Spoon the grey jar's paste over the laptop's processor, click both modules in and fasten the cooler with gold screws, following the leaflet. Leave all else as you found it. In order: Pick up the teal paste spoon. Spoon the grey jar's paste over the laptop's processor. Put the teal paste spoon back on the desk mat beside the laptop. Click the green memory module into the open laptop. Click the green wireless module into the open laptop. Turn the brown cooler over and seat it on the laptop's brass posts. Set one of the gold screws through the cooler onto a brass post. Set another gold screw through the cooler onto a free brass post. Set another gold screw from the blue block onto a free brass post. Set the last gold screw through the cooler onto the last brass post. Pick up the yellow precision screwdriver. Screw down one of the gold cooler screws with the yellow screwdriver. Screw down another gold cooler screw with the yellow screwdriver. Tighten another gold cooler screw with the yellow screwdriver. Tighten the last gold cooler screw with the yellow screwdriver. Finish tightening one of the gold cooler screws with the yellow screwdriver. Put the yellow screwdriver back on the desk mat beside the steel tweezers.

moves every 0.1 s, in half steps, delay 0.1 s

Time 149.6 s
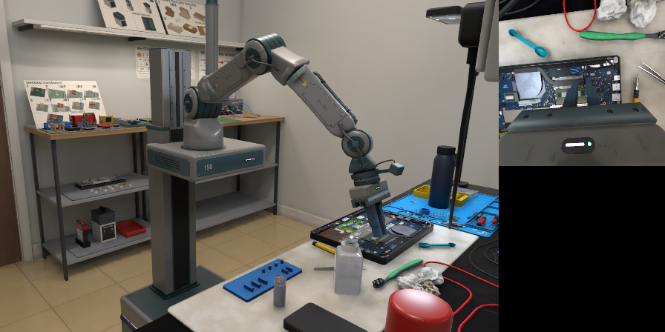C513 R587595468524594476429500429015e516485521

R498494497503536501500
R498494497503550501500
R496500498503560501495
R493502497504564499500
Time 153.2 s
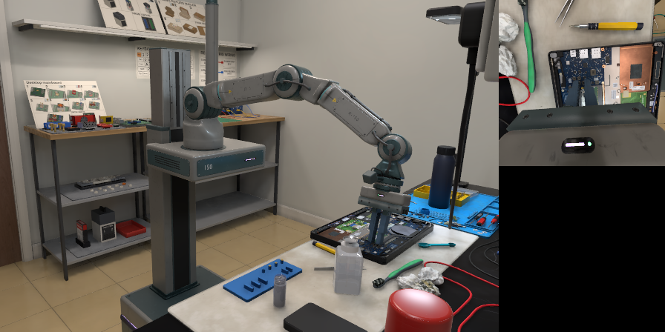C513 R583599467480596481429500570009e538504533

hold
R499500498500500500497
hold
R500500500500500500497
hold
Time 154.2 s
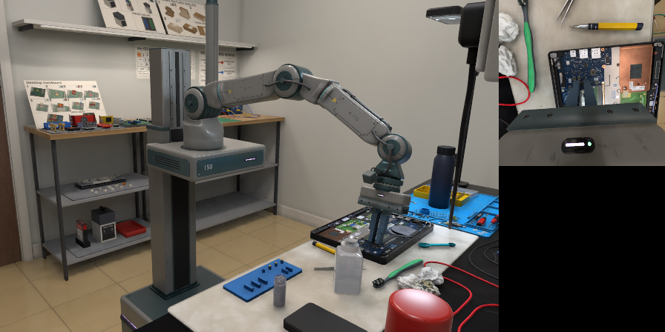C513 R583599467480596481429500570010e538504533

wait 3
R500498500
R500490500e502492503
R500482500e502482503
R500482500
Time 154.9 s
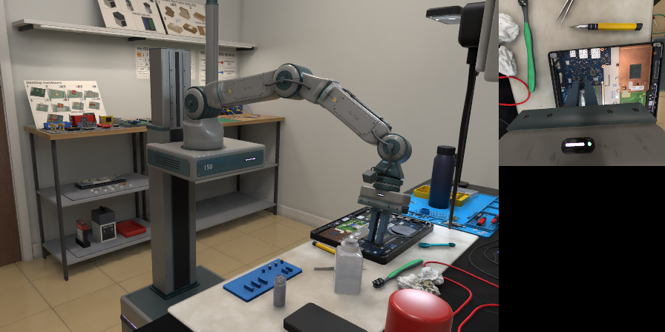C513 R583598467480596481429500570010e538503534

R499492498
hold
hold
hold
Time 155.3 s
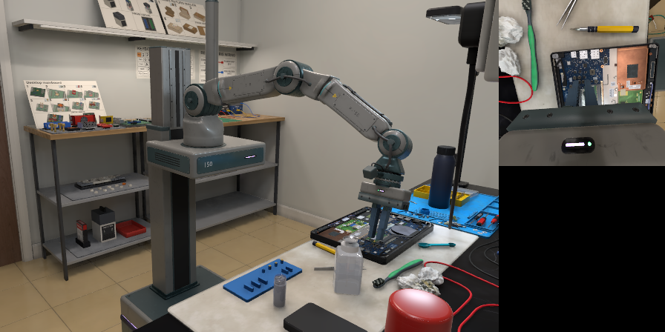C513 R583596467480596481429500570010e538501534

hold
R500500500500500500516
hold
hold
hold
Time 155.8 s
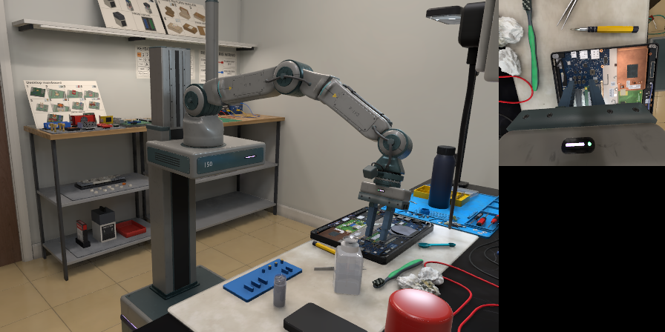C513 R583596467480596481429500570026e538501534

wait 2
R500496500500484500500
R501494502502466499500
R503494501502450499500
R503498501503442501488
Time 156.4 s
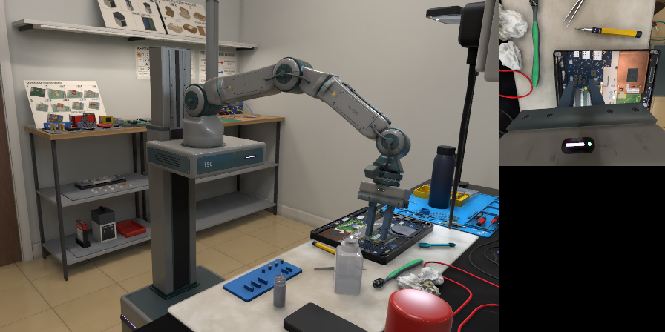C513 R583595467483596479421499562026e537498534

R504500502503440501500
R504500502503440501500
R504500502503438501500
R503498501503438501500
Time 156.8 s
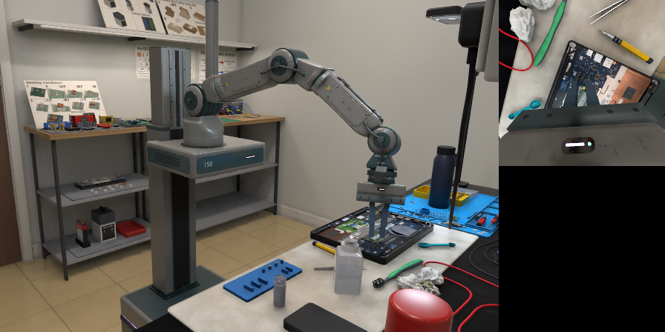C513 R584595467493597476403498523014e533492532

R502500503504440499500
R502500503504440499500
R502500503502438499500
R502500503502440499500
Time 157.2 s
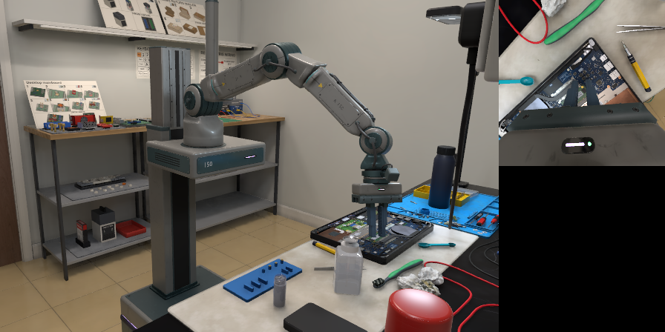C513 R585596468503598479403498478014e527489527

R501502504504442499500
R502502503504446499500
R501506502503460501500
R501510504500478500500
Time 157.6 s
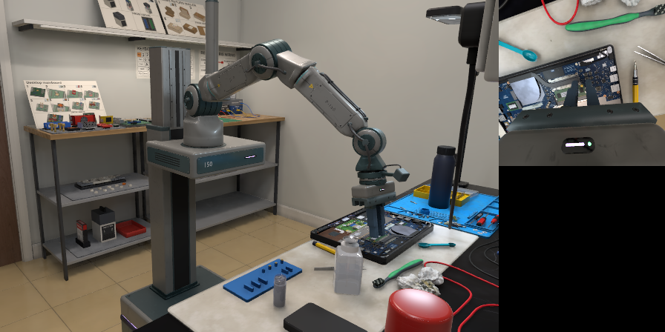C513 R585596469512598484421500439014e520489521

R499508503500492500500
hold
hold
hold
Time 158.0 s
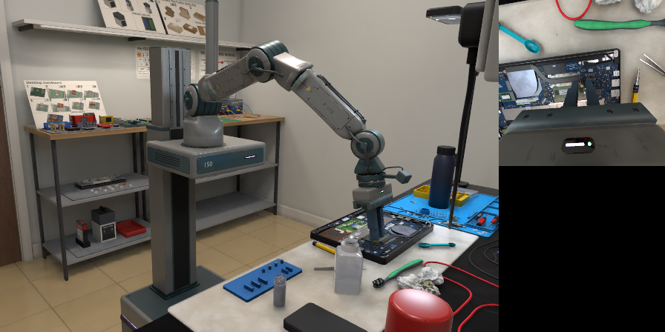C513 R585597469513598486427500431014e518490519

R501506502
R501512502500500500495
R503512501
R502508499
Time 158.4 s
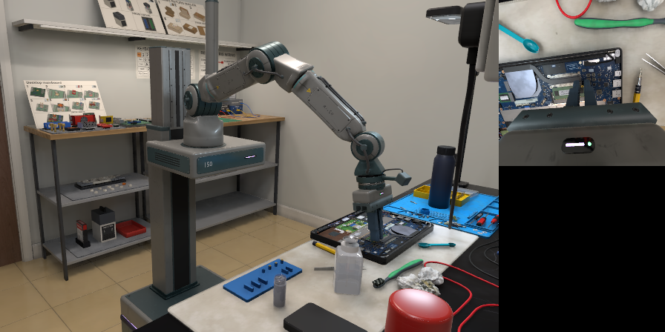C513 R586599469513598486427500431008e519490519

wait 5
R500502500
hold
hold
hold
R500500500
R500498500
R497496499
hold
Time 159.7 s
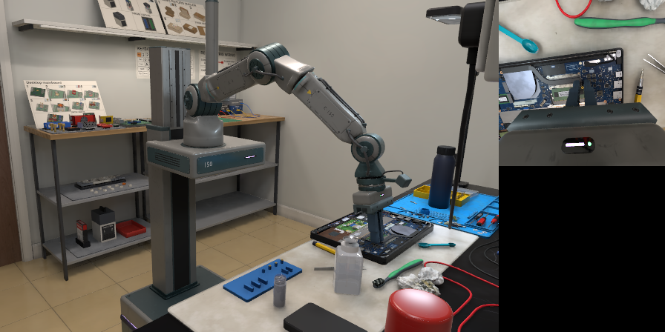C513 R586599469513598486427500432008e519491519

R499496498
hold
hold
hold
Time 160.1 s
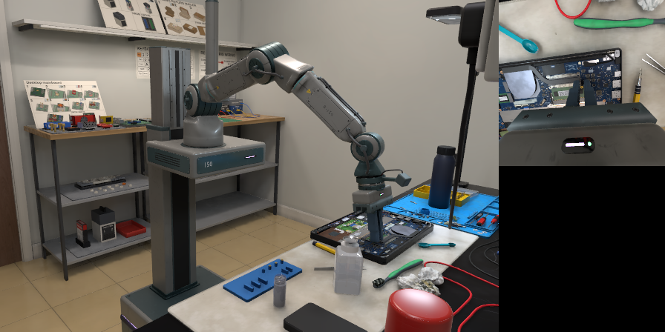C513 R585599469513598486427500432008e519491519

R501502502
R501504502
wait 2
R500500500
hold
R500500500500500500497
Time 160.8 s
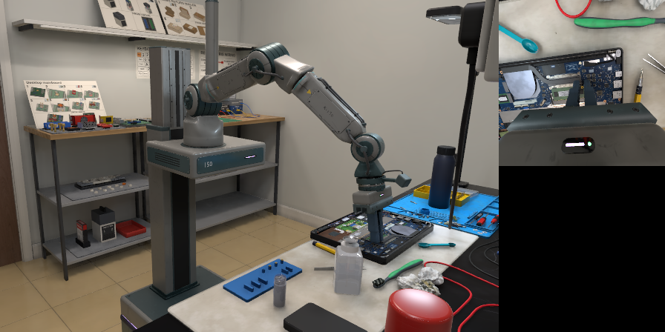C513 R586599469513598486427500432008e519491519

hold
hold
hold
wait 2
R500498500500500500496
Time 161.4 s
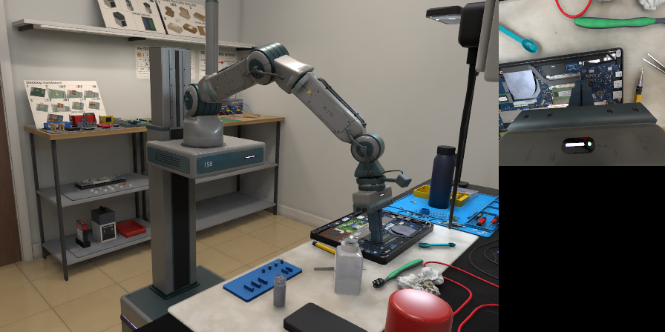C513 R586599469513598486427500432001e519491519

R500494500e504492502
R500490500e504490502
Re503494501
hold
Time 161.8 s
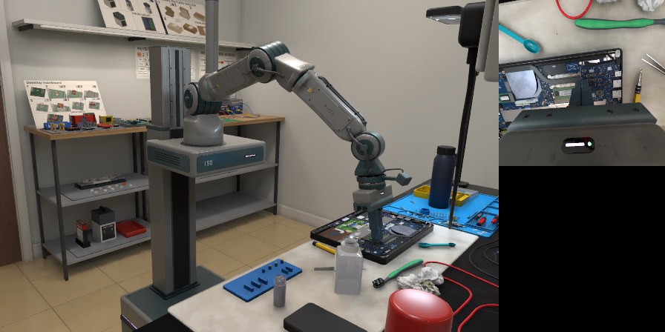C513 R586598469513598486427500432001e519490519

hold
hold
R499492498
R495486496
R486486490
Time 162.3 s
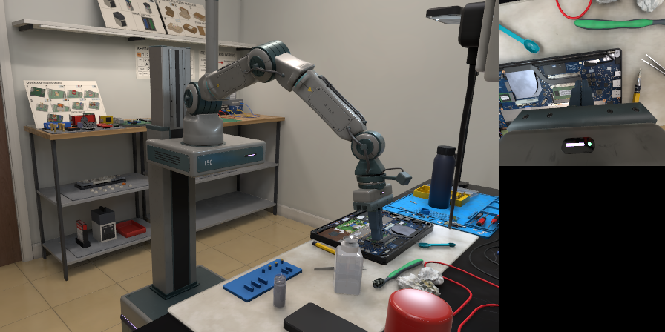C513 R586598469513598486427500431001e519489519

R477492484
R474494479
R475496481
R484498487
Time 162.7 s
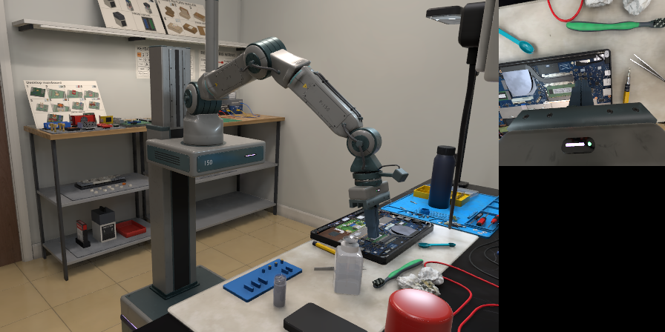C513 R582595466513598486427500432001e516488518

hold
hold
hold
R489498495497508499500
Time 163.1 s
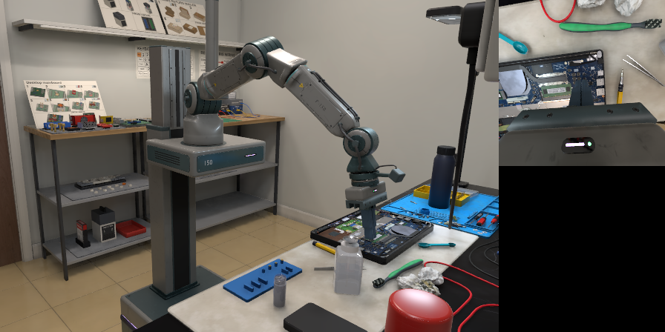C513 R580595464513598486427500431001e515487517

R477496491495518496500
R469494487492524496500
R467494487492528496500
R465494485491528497500
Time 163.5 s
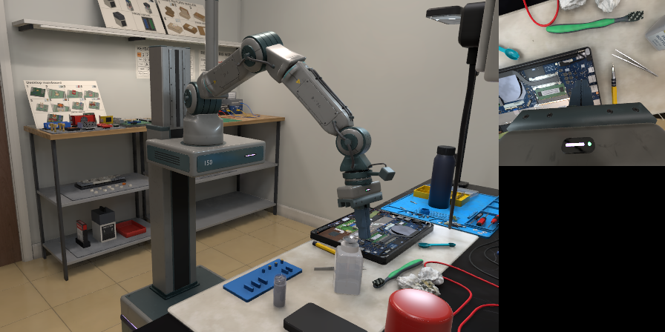C513 R575594462513597480419499442001e514484518

R461494486491528497500
R461494486491530497500
R464496486492530496500
R464496486492530496500
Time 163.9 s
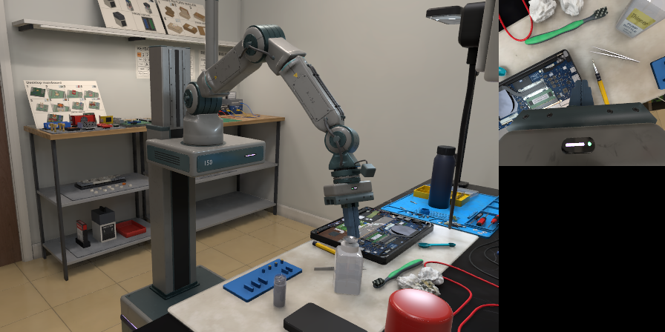C513 R567593459510595471408498461001e515478522

R463498484491530497500
R463498484491528497500
R464502486491528497500
R463502484486526497500
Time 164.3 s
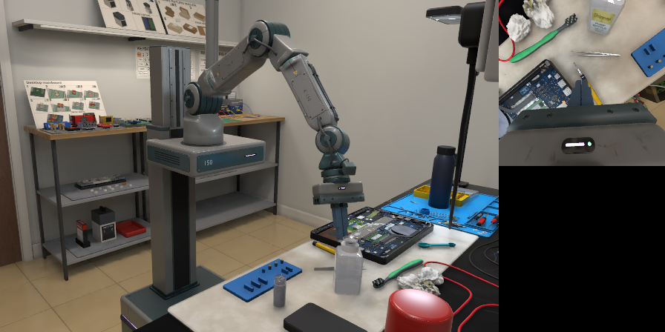C513 R559593456506593463402499481001e519475527

R463502484482522498500
R460502484478518500500
R459504482475516503500
R460506481472516502500
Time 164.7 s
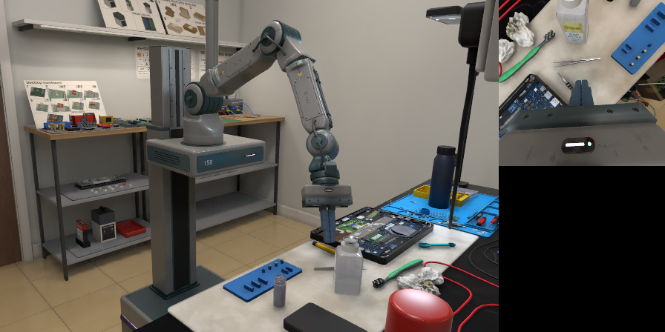C513 R551593452500587450400499497001e527475534

R463506482472516502500
R460506481472516502500
R459506482472516502500
R460506484472516502500
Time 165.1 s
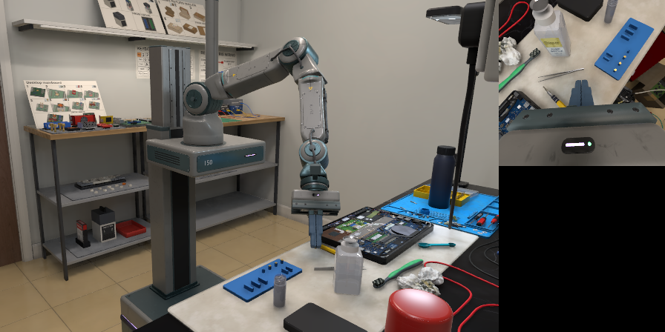C513 R542594448493575434400498509001e543485548

R461506483473514504500
R465508485473514504500
R472510488478512503500
R481516494487508502500
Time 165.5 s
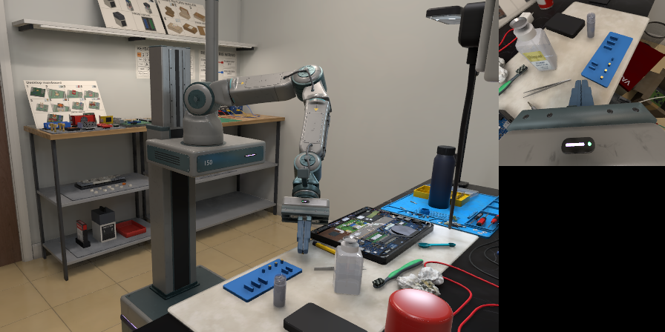C513 R535595445484561422402499519001e554504560

R488524496
R494518499497500499500
R500508500
hold
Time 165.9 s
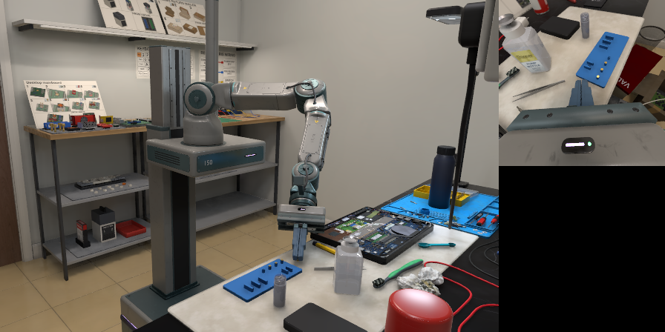C513 R533599444483557420402500521001e556515563

hold
R499504503
R501508504
R502508506
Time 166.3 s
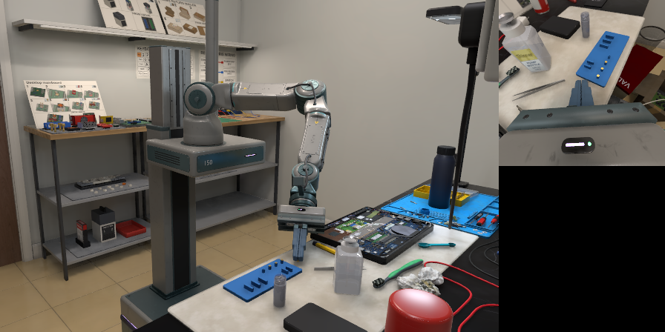C513 R533599445483557420402500521001e556515563

R502506506
R501504509
R501504512
R501506512
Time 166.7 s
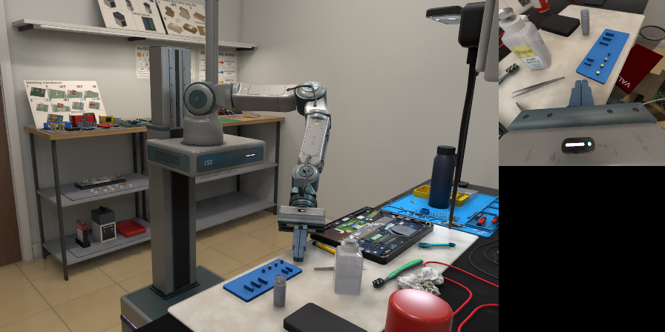C513 R533600446483557420402500521001e557517565

R502508511
R502508511
R502510513
hold
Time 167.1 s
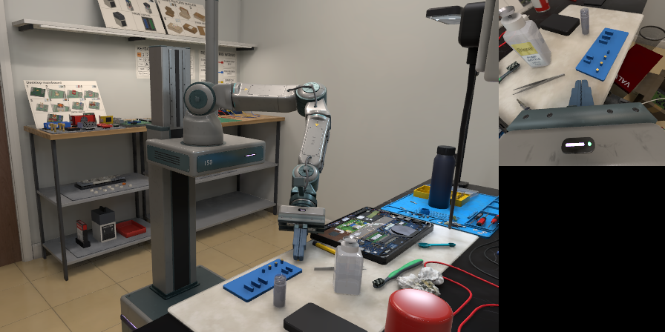C513 R533600448483557419402500521001e558517567

hold
hold
hold
R499506503
R501502502e498490494
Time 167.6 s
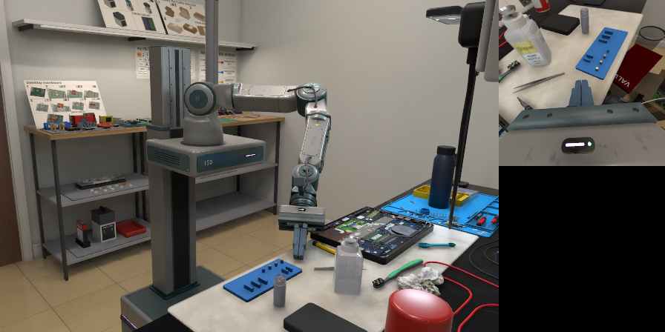C513 R534600448483556419402500521001e558518568

R501500502
hold
hold
R498500501503500501512
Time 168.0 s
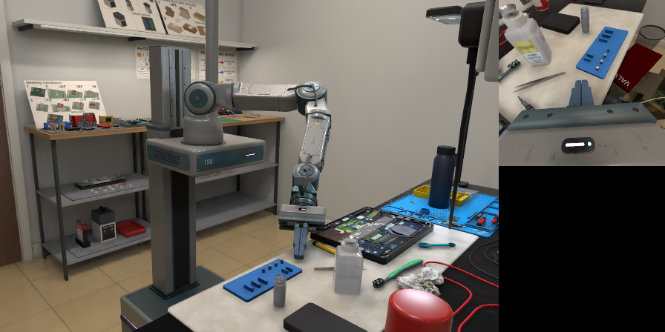C513 R534600449483557420402500521001e558517568

hold
R500500500500500500500
hold
hold
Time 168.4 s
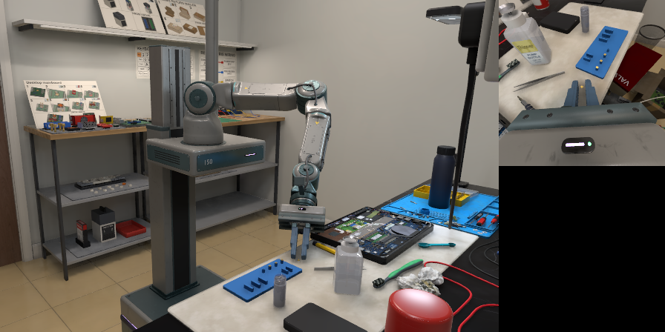C513 R534600449483558420402500521012e558516567

hold
R499486498500498500500
R499474498497492499500
R499474498497482499500
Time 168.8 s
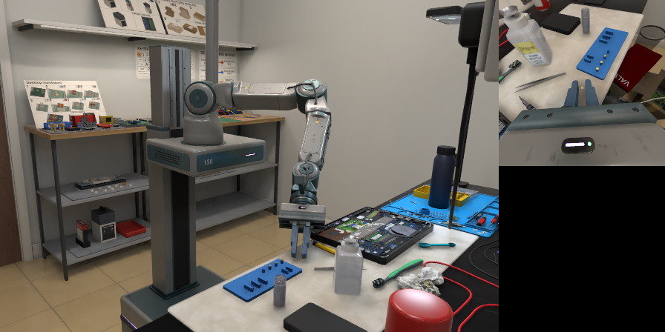C513 R534598448484557420402500520012e558515567

R501484497496472501500
R501488497493468500500
R502490499493466500500
R502490499494464499500
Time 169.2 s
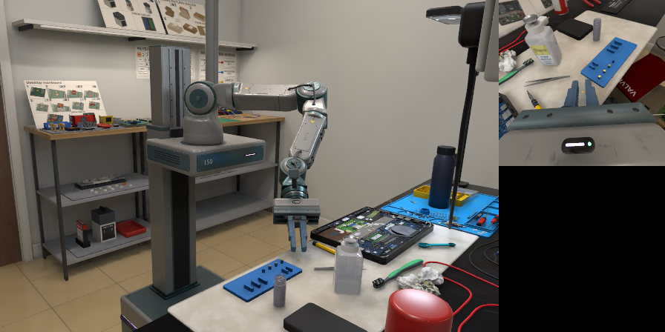C513 R534595448497555417400500503012e558517569

R501492497494464499500
R500494500493466500500
R503494501492468498500
R500496500484472494500
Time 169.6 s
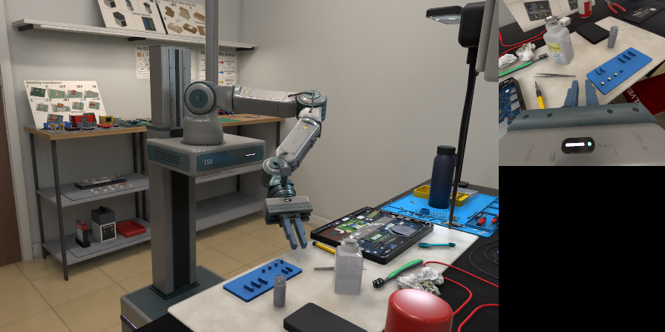C513 R534593448521551417403500475012e558524568

R499496498478476489500
R500498500475478488500
R500500500472480488500
R500504500474480487500e479562488
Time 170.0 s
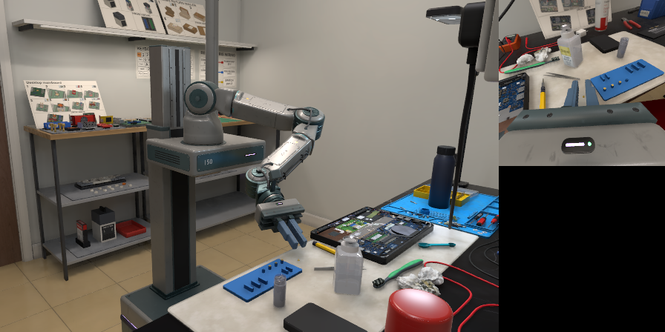C513 R535593448539536415409501458012e556538567

R498504501475480488500e481534472
R498504501482486491500
R498510501489492495500e489510476
R500516500493496497500e494500480
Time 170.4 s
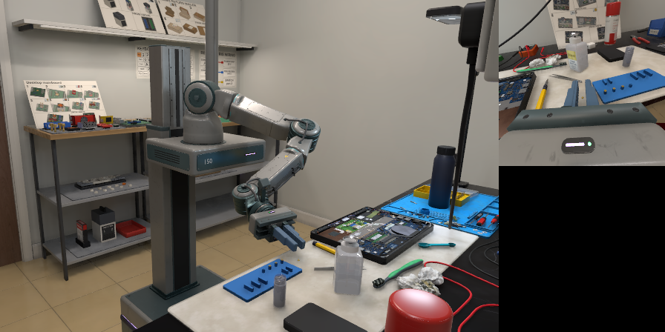C513 R534594448551520416415500448012e552547564

R500520500e495496482
R500514500
hold
R500502500
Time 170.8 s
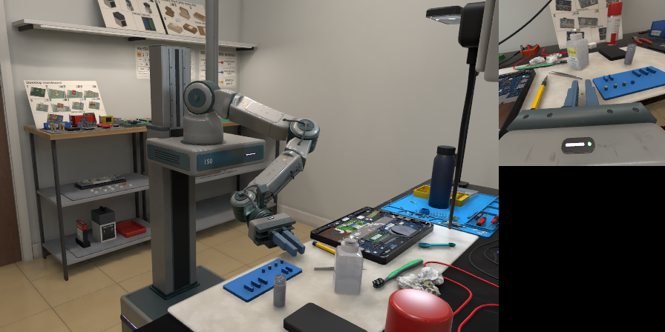C513 R534597448552518417415500447012e551547560

hold
hold
R500506500e499496496
R500510500e498490487
R500512500e499486484
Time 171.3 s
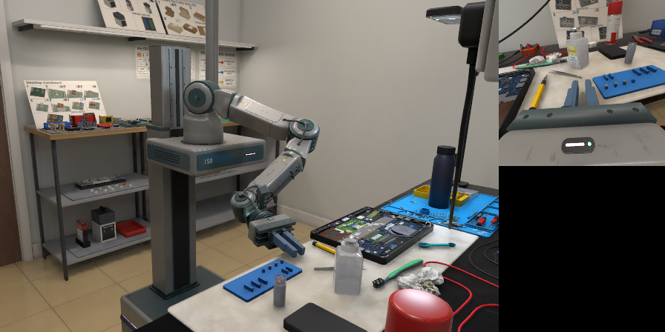C513 R535598448552518417415500447012e551547560

R500510500e497488485
R500508500e498492489
R500506500e498502497
Re499502498
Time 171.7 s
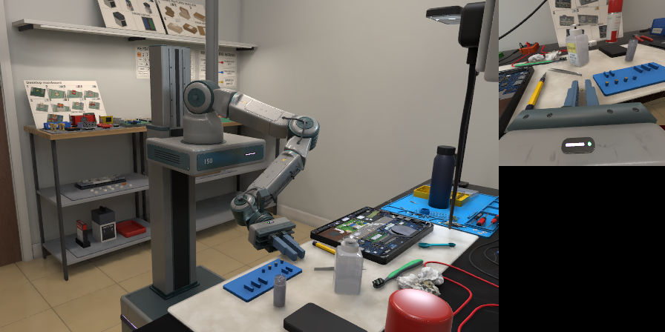C513 R535600448552518417415500447012e551544557

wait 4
R500502500
hold
hold
hold
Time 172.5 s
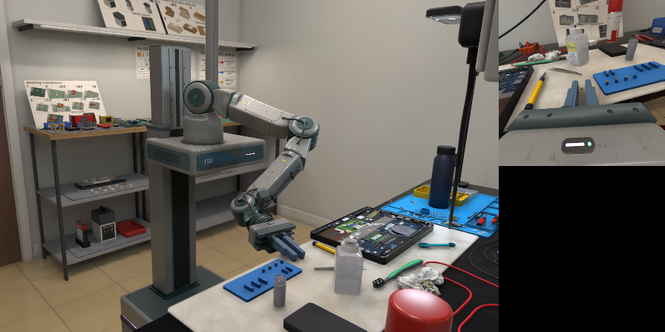C513 R535600448552518417415500447012e550545557

hold
R500500500
R500498500
R502498499
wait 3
R500498500
hold
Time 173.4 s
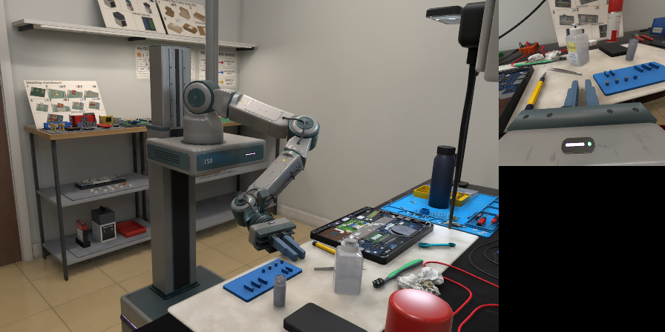C513 R535600448552518417415500447012e550544557

R500498500
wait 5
R500502500
hold
hold
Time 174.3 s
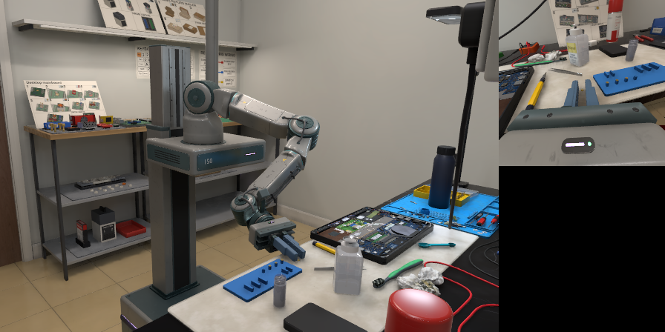C513 R535600448552518417415500447012e551544557

hold
R500500500500500500497
hold
R500500500500500500497
hold
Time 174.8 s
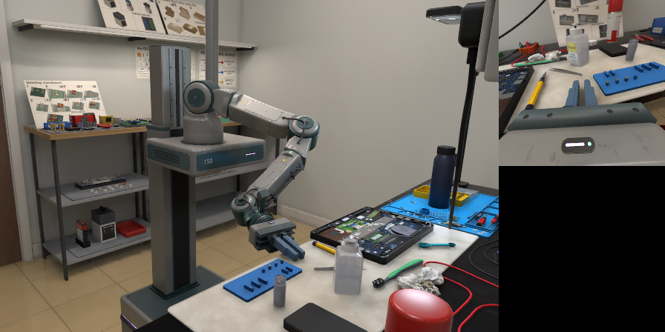C513 R535600448552518417415500447009e551544557

R500500500500500500497
hold
hold
hold
